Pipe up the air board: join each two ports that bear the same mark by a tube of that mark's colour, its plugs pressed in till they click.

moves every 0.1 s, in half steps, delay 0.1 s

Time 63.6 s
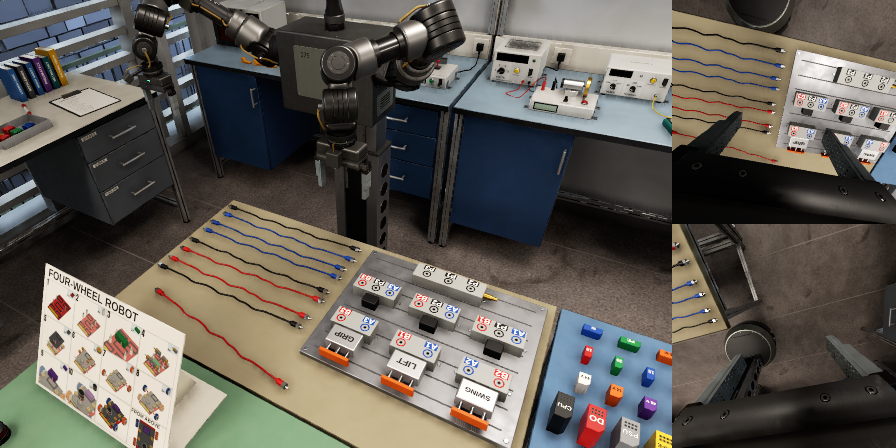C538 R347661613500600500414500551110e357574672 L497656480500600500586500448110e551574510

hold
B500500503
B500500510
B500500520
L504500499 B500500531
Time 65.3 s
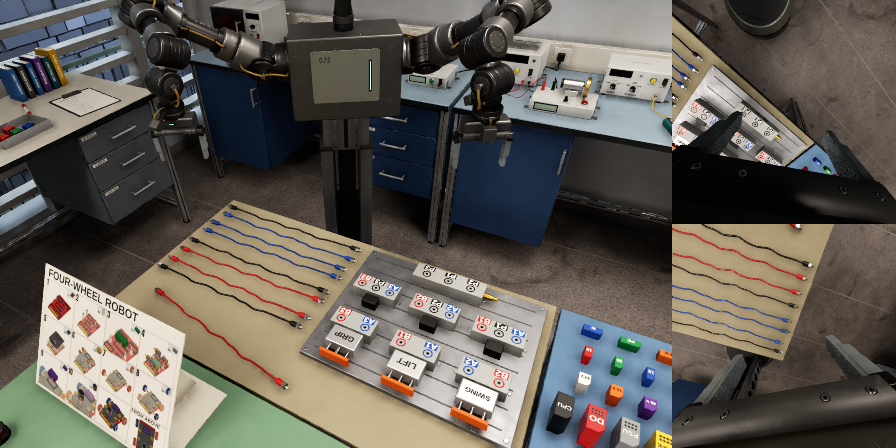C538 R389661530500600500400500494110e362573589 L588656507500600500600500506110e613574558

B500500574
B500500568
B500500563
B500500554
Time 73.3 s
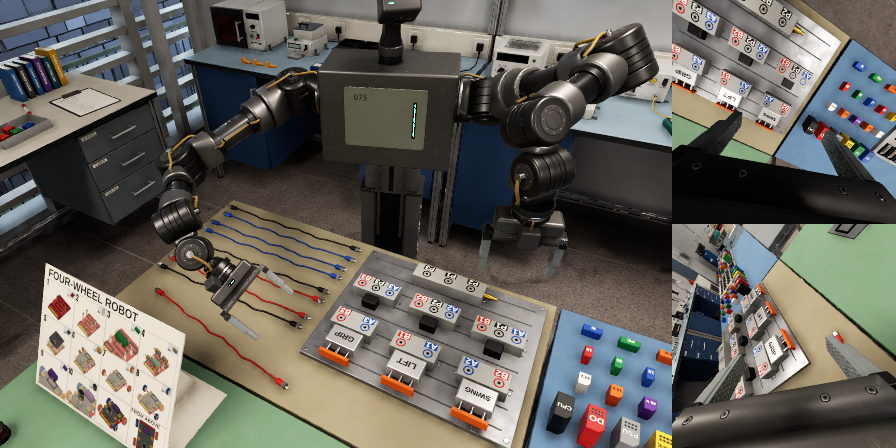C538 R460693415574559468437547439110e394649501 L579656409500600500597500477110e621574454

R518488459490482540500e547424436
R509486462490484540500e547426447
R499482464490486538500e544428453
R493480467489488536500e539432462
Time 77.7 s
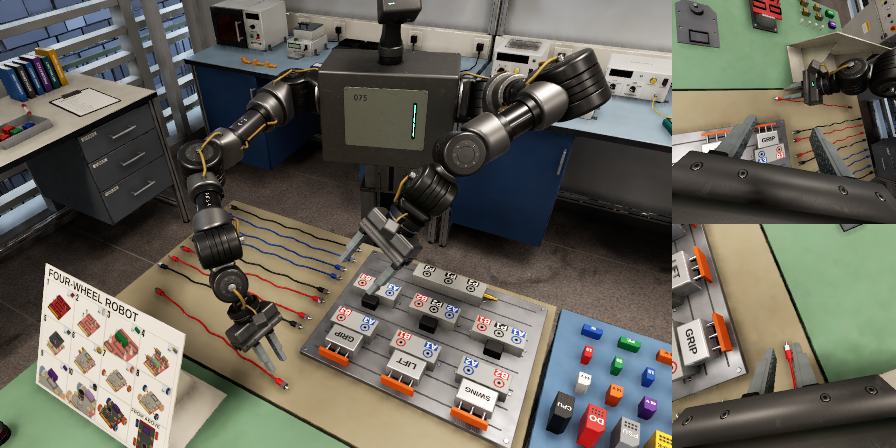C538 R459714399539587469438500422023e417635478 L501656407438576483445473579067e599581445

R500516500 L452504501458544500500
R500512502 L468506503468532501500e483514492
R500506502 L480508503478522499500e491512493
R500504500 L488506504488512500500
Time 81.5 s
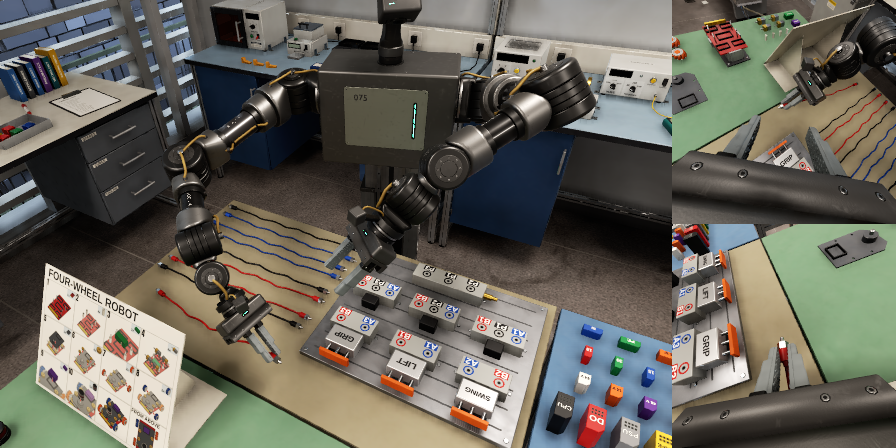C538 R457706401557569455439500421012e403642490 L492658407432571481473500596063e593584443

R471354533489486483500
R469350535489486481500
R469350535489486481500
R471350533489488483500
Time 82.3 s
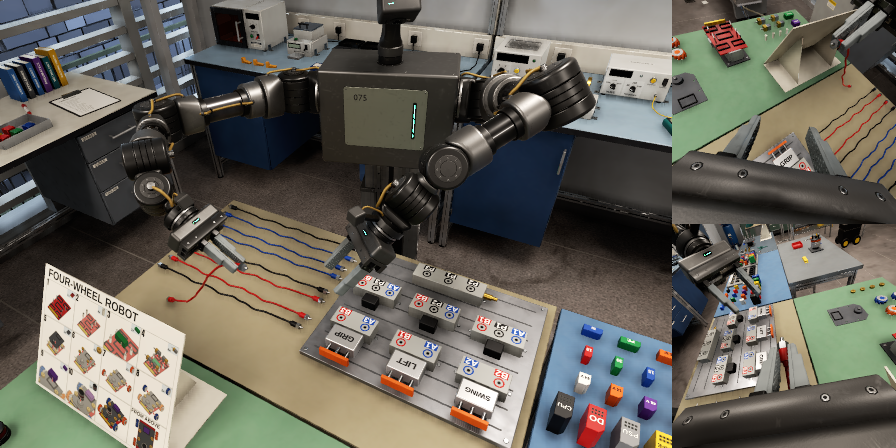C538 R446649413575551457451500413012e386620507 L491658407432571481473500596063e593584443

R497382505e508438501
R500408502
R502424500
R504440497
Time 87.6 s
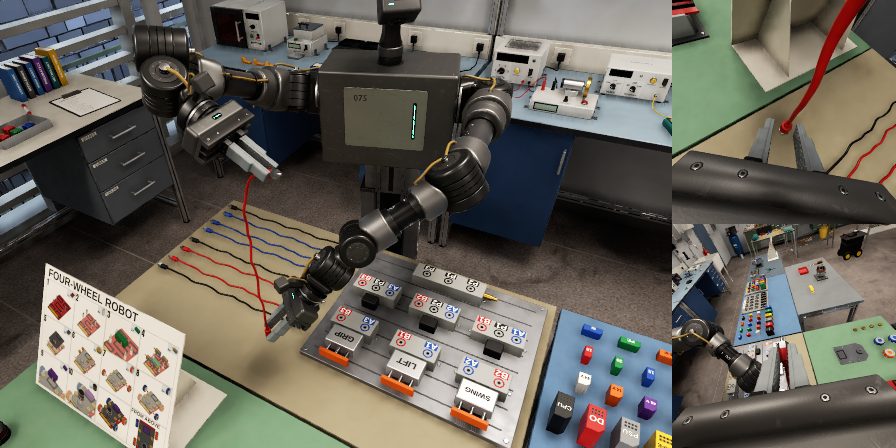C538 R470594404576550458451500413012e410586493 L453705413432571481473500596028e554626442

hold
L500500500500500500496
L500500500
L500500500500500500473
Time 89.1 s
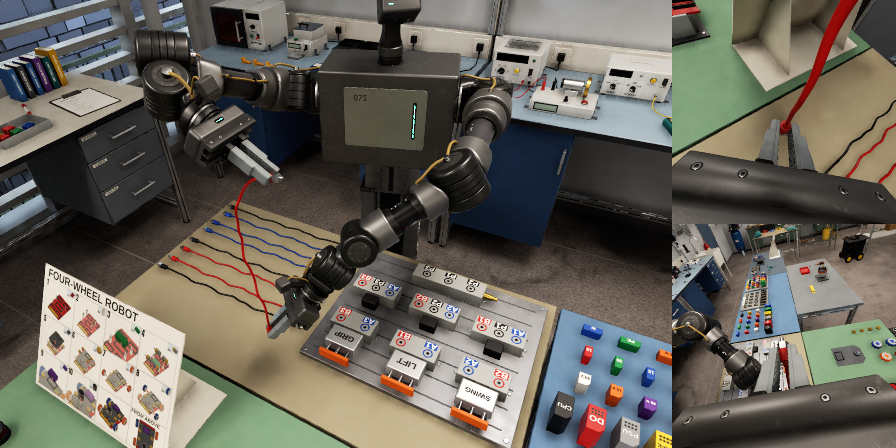C538 R471597404576550458455494411012e408587493 L455705413432571480473501596013e556625441

R529576520459466526500 L579502512
R538588523452460531500 L593504514
R548598525446456534500 L604504517502500502500
R553602527445452535500 L610506516
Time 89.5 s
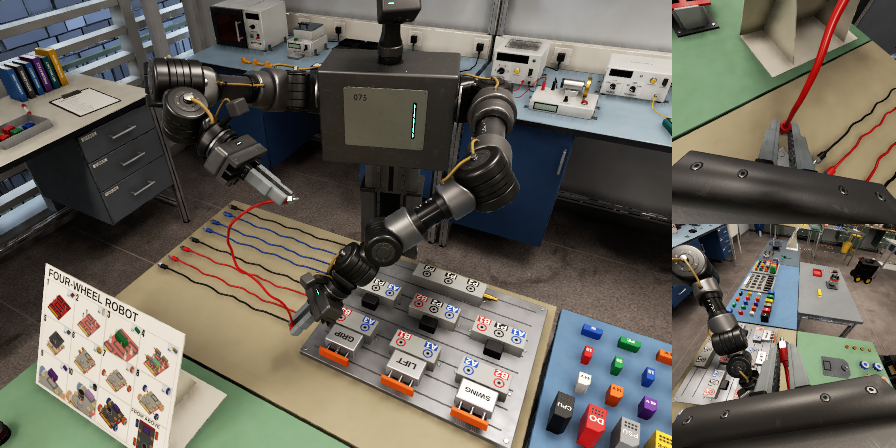C538 R476611407575553461477465409012e404593494 L469705415432571480473501596013e569622437

R556606526443450535500 L614508517500500502500
R556604524443448535500 L614506515e620510494
R558604524443446535500 L614506515
R558602522442446533500 L612504516
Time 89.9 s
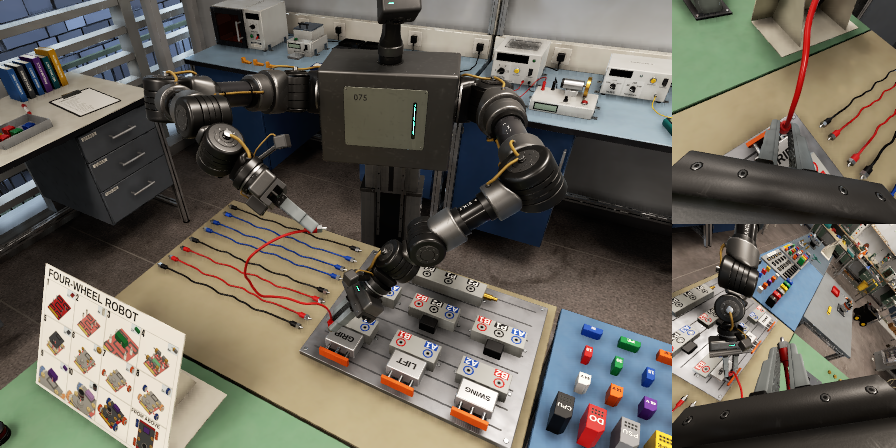C538 R486632412574557465518433428012e402599492 L491706418431570480473500596013e591622434

R560604519442446533500e522522474 L614506515e617510515
R557602518442446531500e530518471 L613504513500502502500e623518524
R559602515444444531500 L613504513
R561602515444442529500 L615500513
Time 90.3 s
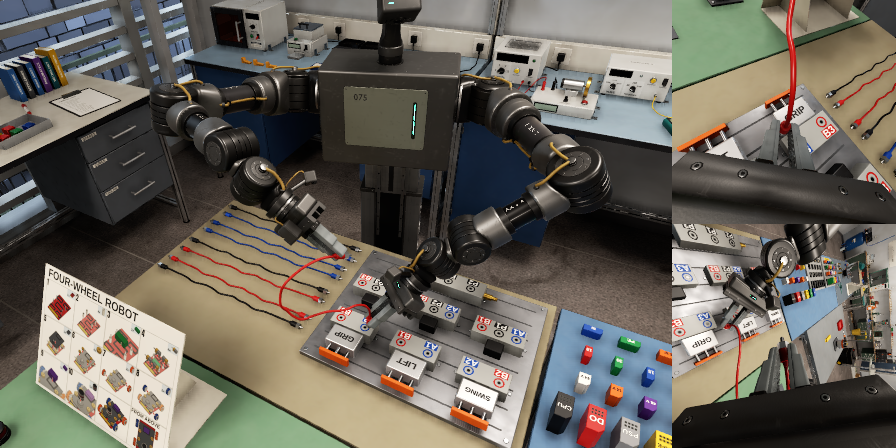C538 R498652416573561469553421470012e407604487 L513707421431570480473500596013e614624437

R561602513443444527500e523520476 L611500514e614510546
R558602511443442527500e551532460 L613500513500500500500e618516557
R558604509443442527500e557538459 L613500513e609512565
R559600505443440527500e564538458 L615500511500500502500e601500566
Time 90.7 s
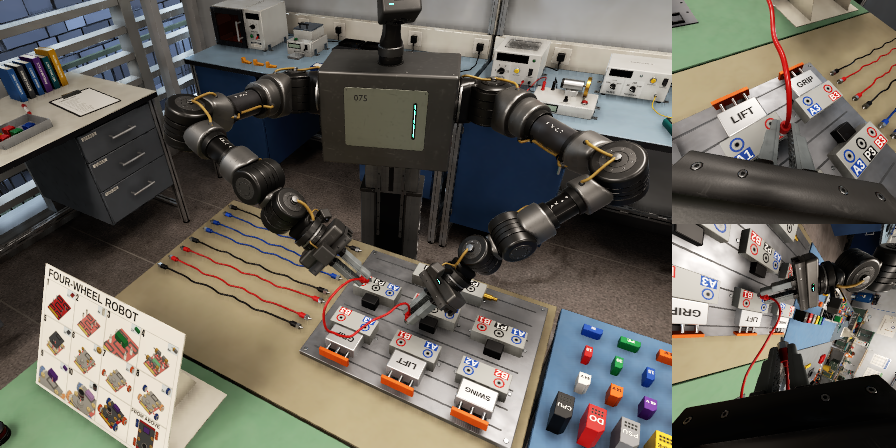C538 R509672418572564474569432524012e415609480 L535707424430569481473500596013e637627445

R557604504443440525500e569536461 L613500511500500502500e596506575
R557600500445440524500e573536463 L613496509e595508581
R550594499449442522500 L607498510
R544586495452446519500 L600500509
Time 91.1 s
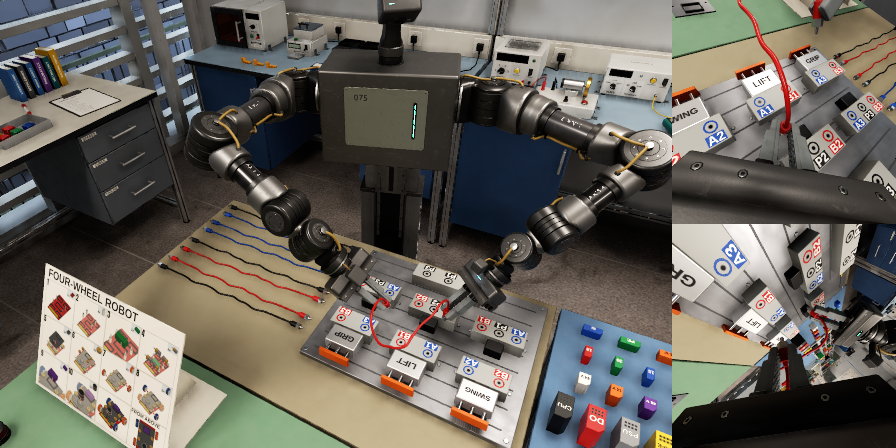C538 R521692419571567478559461571012e429616472 L557707425430568480473500596013e657628459

R530574496458452516500 L584506508
R519560495466460513500 L567510504500500500500
R509542495473470510500e523532492 L545516501
R504528497483480507500 L524520500e508506511
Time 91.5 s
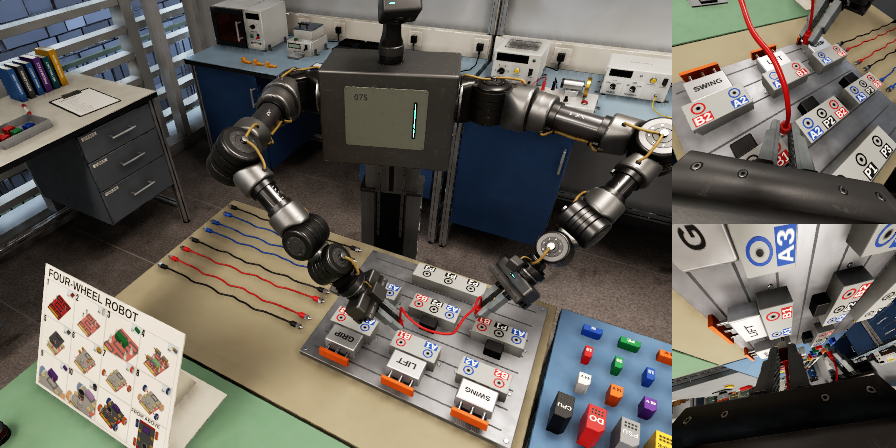C538 R528707418569570482534491594012e440623467 L574708427430568480473500596013e668628471

R500516500490488503500 L510516500e500502500
L502508500
R500502500498498500500
R500498500
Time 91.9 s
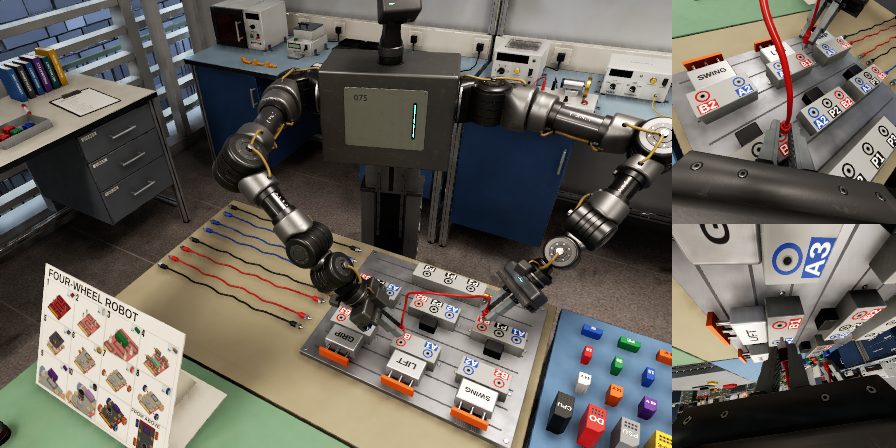C538 R528711417569571483525499597012e442627467 L578711427430568480473500596013e669629473

hold
hold
hold
hold
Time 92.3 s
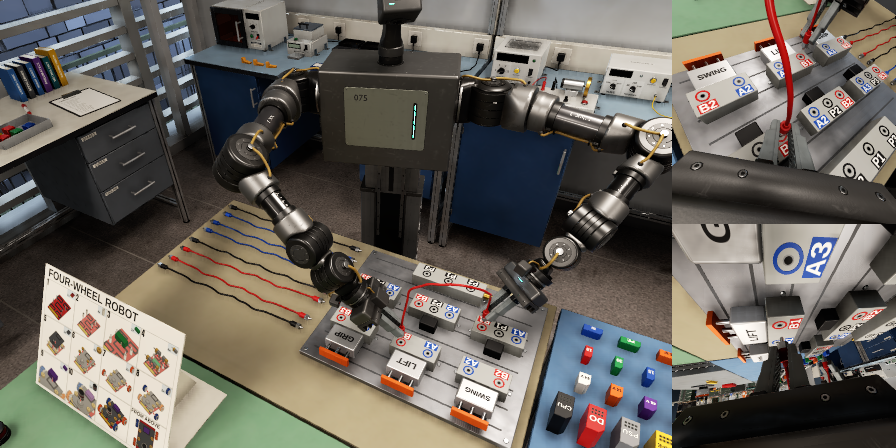C538 R528711417569571483524500597012e442627467 L578711427430568480473500596013e669629473

R500508502 L498508502
R500516502 L496516503
R500522502 L496522503
R500518500 L498520500
R500516500 L500516500
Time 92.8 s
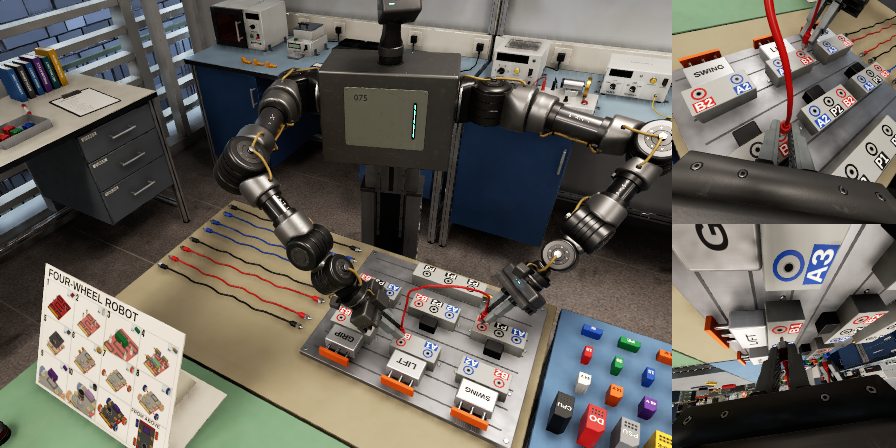C538 R528713417569571483524500597012e442628467 L577713427430568480473500596013e668630472

R500514500 L500514500
R498516500 L500514502
R498518500 L500518502
R498526500501500504500 L502524500500500498500
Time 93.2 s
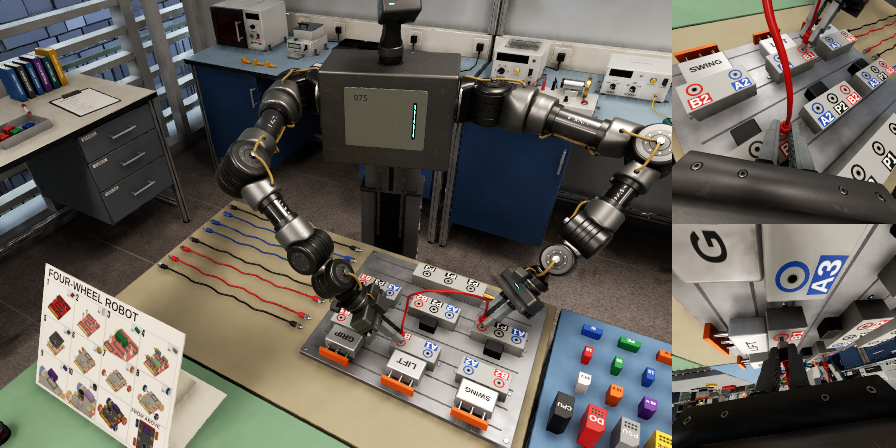C538 R528716417569570483524500597012e443631467 L577716427430568480473500596013e667631471

R496534499503500508500e512524498 L502534498503500493500
R498544498505500509500 L502542498505500491500e488518488
R496550499505500509500 L499548496507500491500e488522488
R496550499 L500544498
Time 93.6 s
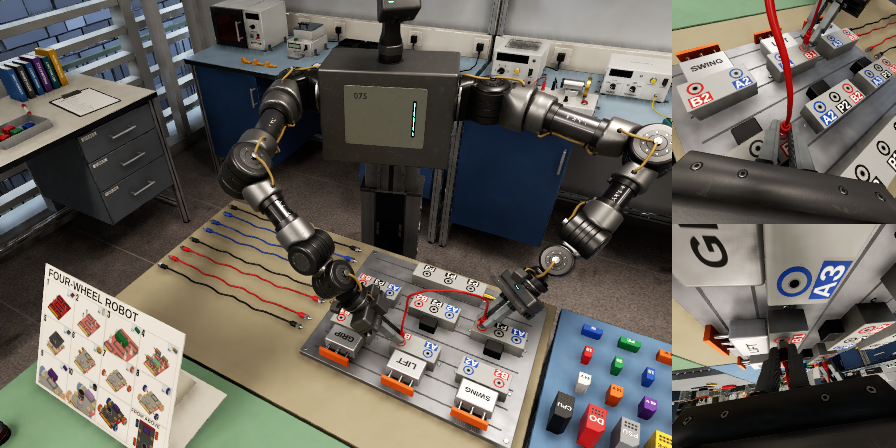C538 R528717417568571482524501597012e443633467 L577717427430568479473502596013e667632470

hold
hold
R498528498505500507500 L500526498
R498516500505500503500 L500516500506502497500
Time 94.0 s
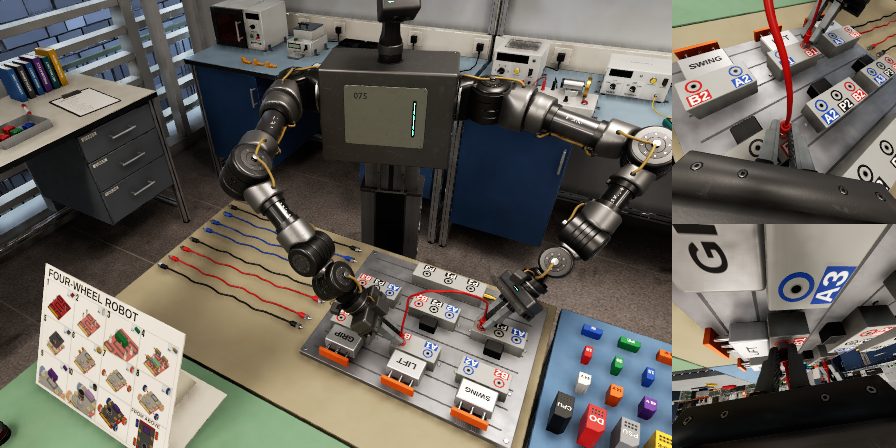C538 R528718417568571482524502597012e444634467 L577718427430568479472502596013e667634471

R498506500504500501500 L498506502504502499500
R498496502502500500500 L498496502502500502500
R498494502 L498494502
hold
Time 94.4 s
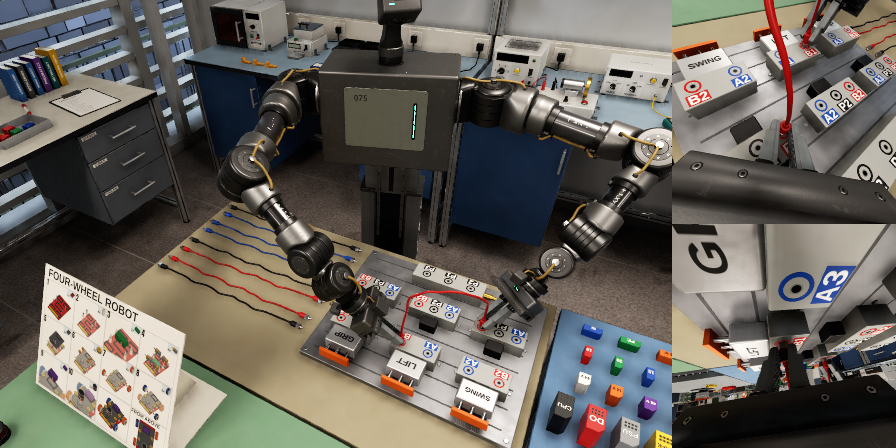C538 R528718417569571483524500597012e442634467 L577718427430568480473501596013e667634472

R498492502 L498492502
hold
hold
hold
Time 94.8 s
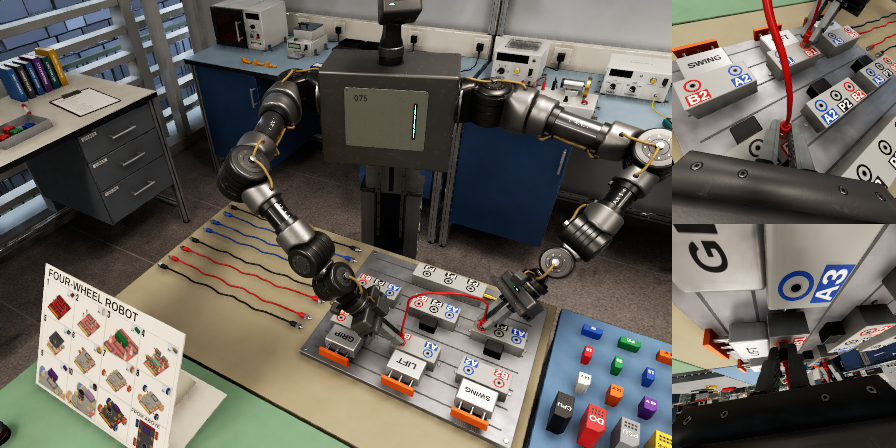C538 R528718417568571483524500597012e443633467 L577718427430569480473500596013e667634472

hold
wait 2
R498494502500500498512 L498494502500500502511
R498496502
L498496502
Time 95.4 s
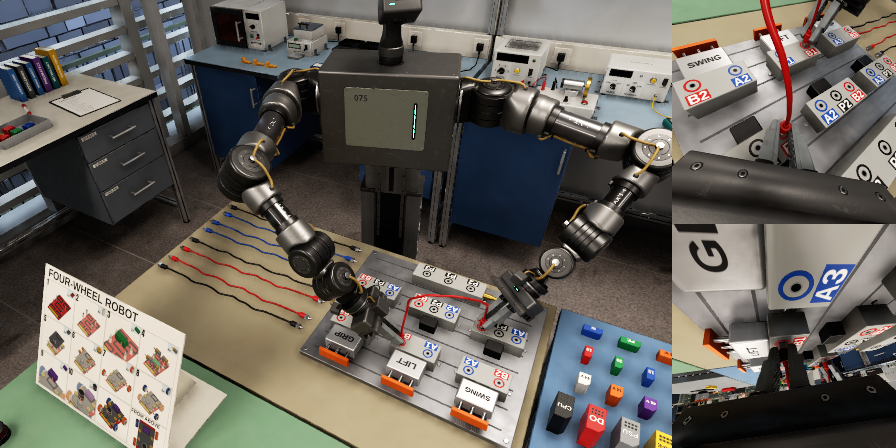C538 R528718417568571483524500597012e443633467 L577718427430569480473500596013e667634472

hold
L503506504
hold
R500504500
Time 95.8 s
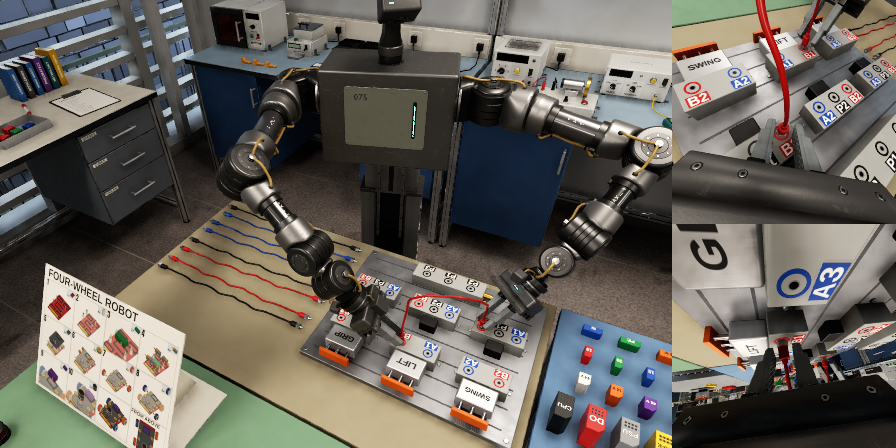C538 R528717417569571483524500597024e442633467 L577718427429568480473500596024e667633472

hold
hold
hold
hold
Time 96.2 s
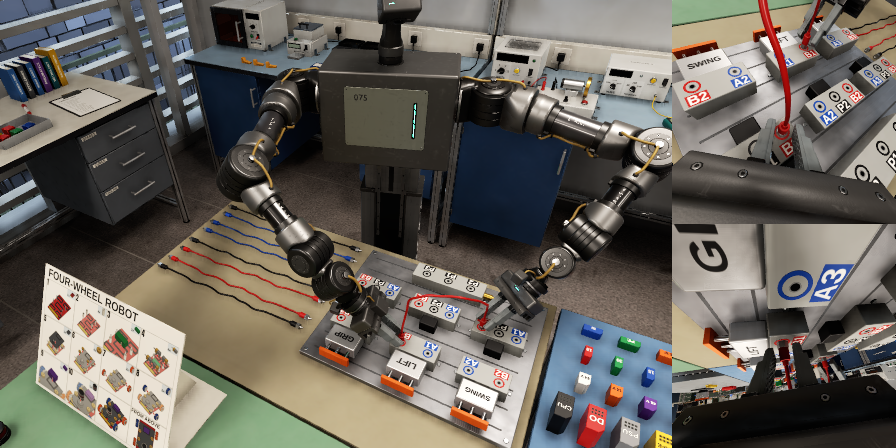C538 R528718417569571483524500597024e442633467 L577718427429568480473500596024e667634472

R498500500502502500500 L502498500
R496496503504504499500 L504494501
R490488503508508499500 L513484504
R484480504514514498500 L519472507
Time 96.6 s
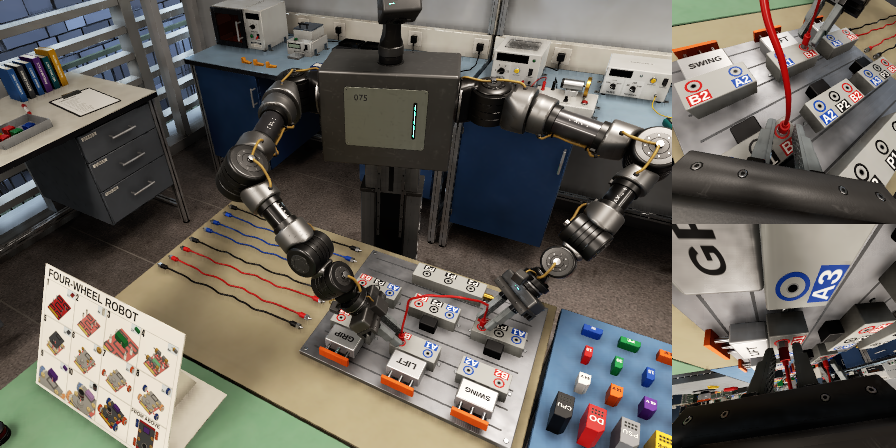C538 R528717417568571483526498597024e442633467 L578717427429568480473500596024e668633472

R476468504522526497500 L529450508
R470456504530534496500 L533430507
R462442504540544496500 L527402506
R456434505546552495500 L517384504500502500500
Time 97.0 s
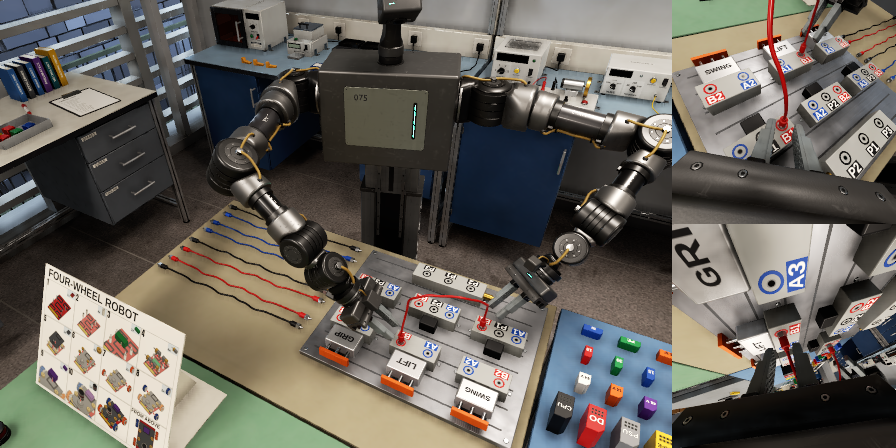C538 R523711418567572482543483589024e437630468 L584707428429568480473500596024e673630479

R448434506549560493500 L498372500500504498500
R441442509553564492500 L477368497
R429460515555568490500 L451370495502506498500e486454476
R424480521553568490500 L431378496502508498500e471446454
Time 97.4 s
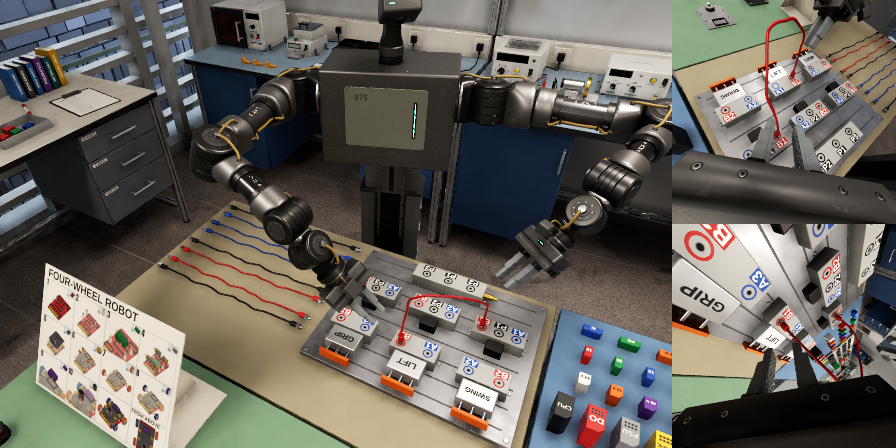C538 R513699420563575480571455554024e427623472 L583682428430568481474500597024e676623485

R421500528553568490500 L413388497500508498500e459442439
R424514532553568490500 L399400499500508498500e449442431
R428524533551570490500 L389416500500508500500e434438425
R430530535551572490500 L381424502500510500500e421436421
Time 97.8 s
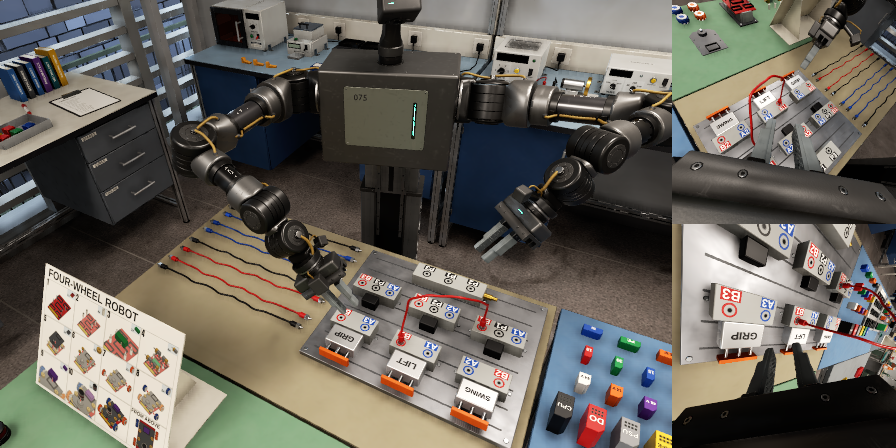C538 R498699425559578479580439499024e414624479 L566661428430569485479501598024e669613474

R430532535549572491500 L375438503500510500500
R433534536547570489500 L369448505500508498509
R433534536547572489500 L364460508500508500500
R430536535547574489500 L362468511500508500516
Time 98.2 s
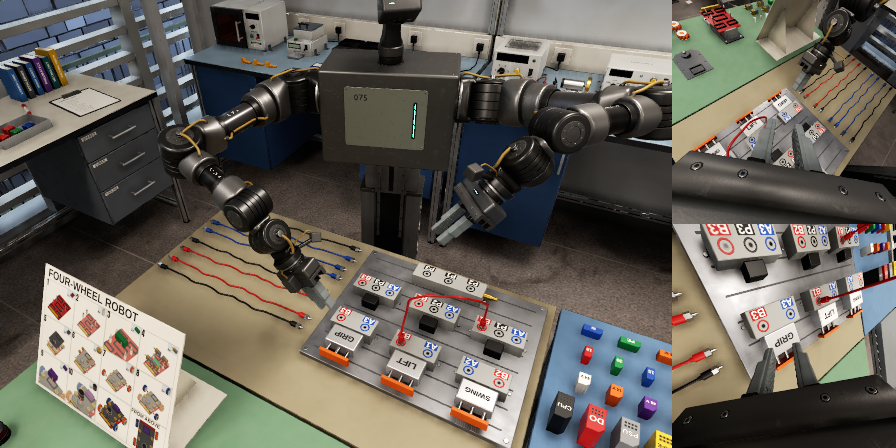C538 R485705432554581477561443445024e404629486 L541650429430570489485500599024e652601459

R430532533545572487500 L363482515500510500500e380464439
R432532532545572487500 L363492518500508500507
R437528528543574488500e465514540 L366508522500508500500
R445526522541574488500 L372520525500508500507
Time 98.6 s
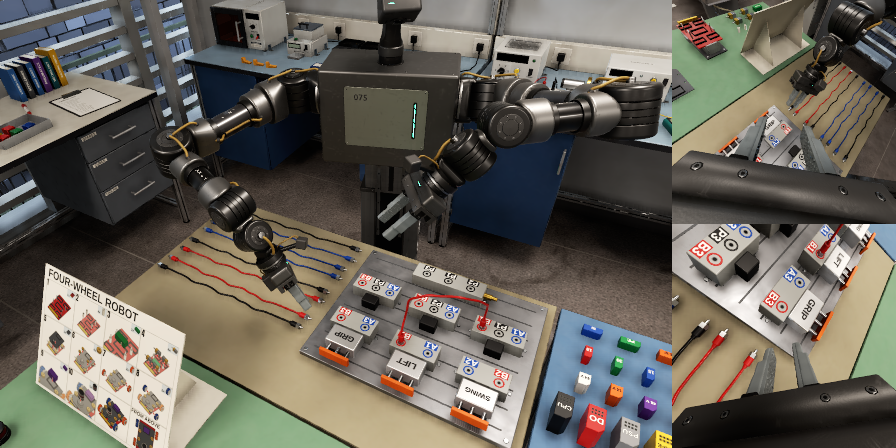C538 R472711439550583477520463409024e395634496 L514646432429570494491500600047e628594447

R460526514539572488500 L391534526500508500500
R475526508537566488500 L411540527500508500507
R490520500531558491500 L437540524500506500500
R498512498525548492500 L456536519500506500503e452512489
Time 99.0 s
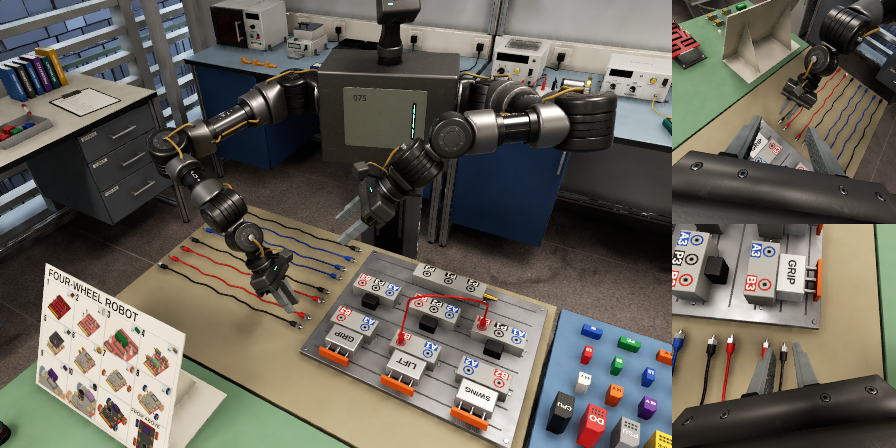C538 R464716441546585475473487405024e392638501 L493653437430571498497500600061e607595440

R502504498517536493500 L475524512e471508494
R500500498512524496500 L487514508
R500500500508514499500 L495506505
R500500500504508499500
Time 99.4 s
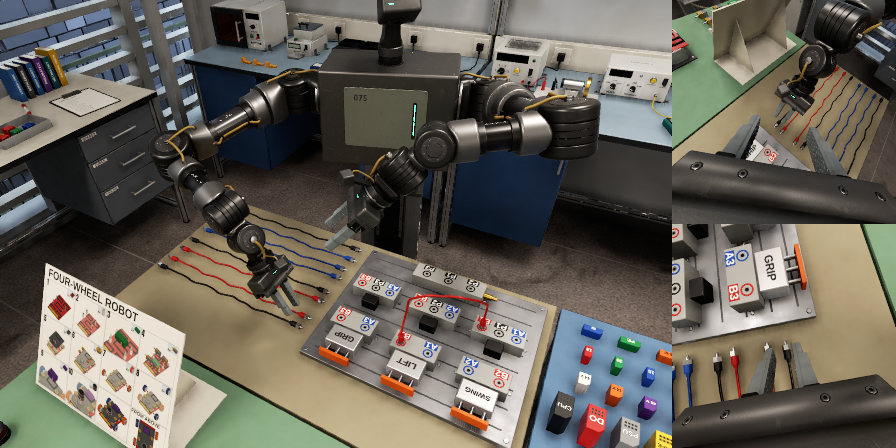C538 R464717441544586475452499412024e392640500 L488657440430571499499500600064e599597438

hold
hold
hold
R500510500497498494500
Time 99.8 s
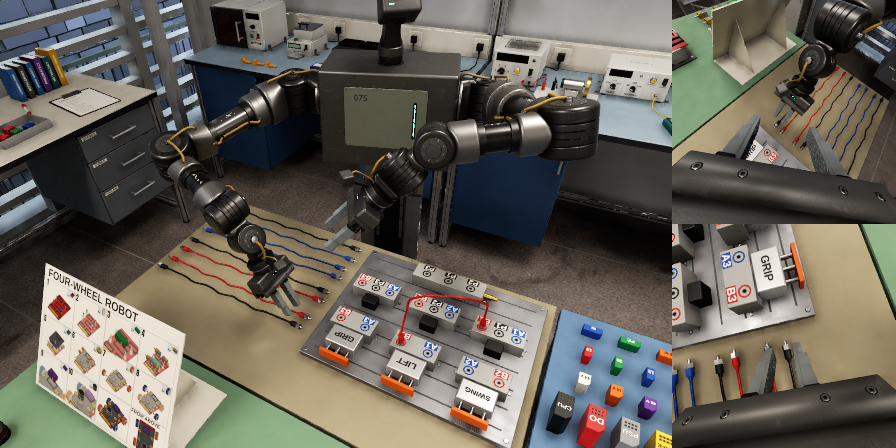C538 R464718441543587475450500414024e392640500 L489658440430571499499500600064e599598438

R502522500494500489500
R500538500491500483500
R500548500487500480500
R500552500484500476500e486552543
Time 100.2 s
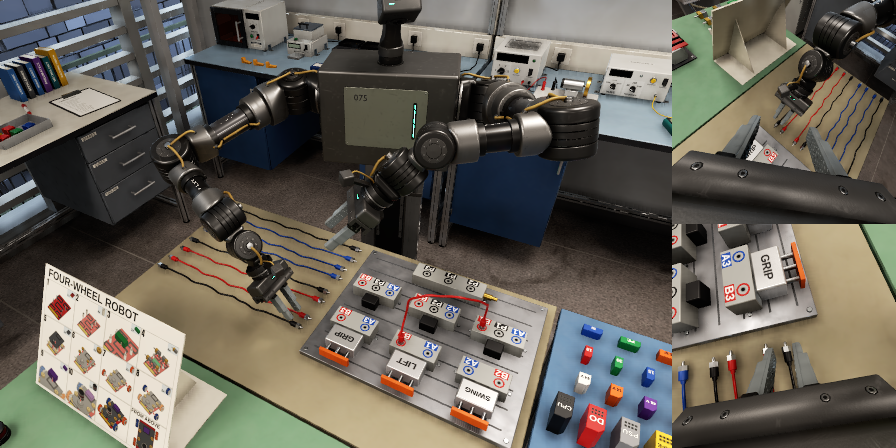C538 R464723440550582472450501413024e391644503 L489658440430571499499500600064e599598438

R500546502486500476500
R500534500489500481500
R500524500
R500512500497502496500
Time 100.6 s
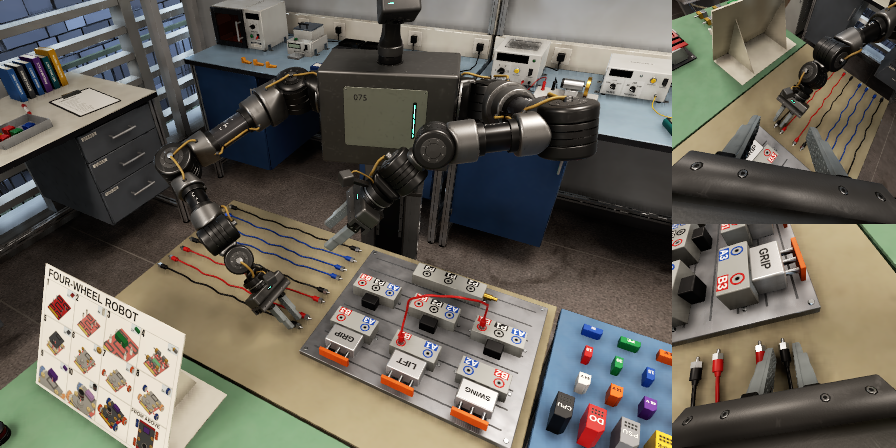C538 R464731441561572466450500413024e389653510 L488658440430571499499500600064e599598438

hold
hold
hold
R500500500500500500476
hold
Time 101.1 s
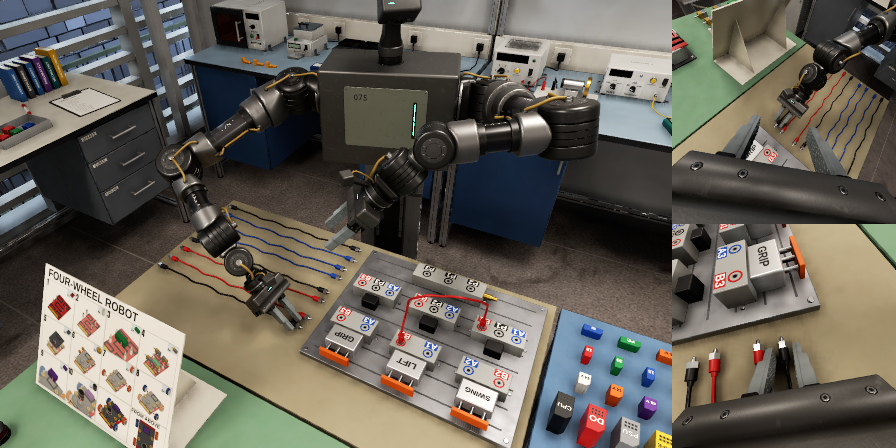C538 R464732441561571465450500414024e389655511 L488658440430571499499500600064e599598438

hold
R502500500
hold
hold
